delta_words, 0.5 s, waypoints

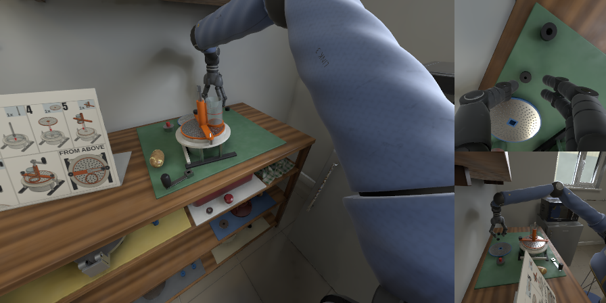R -77 322 854, -1 100 -1, 86 1 -51, 44, tips 0 -34 176, 15 32 178, -15 32 178. Base. Camera 387, 0 61 79, 100 0 0

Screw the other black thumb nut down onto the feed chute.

R left 7 away 13 tipaway 1 ccw 5 open 1t500500500i500500500m500500500 B500500500
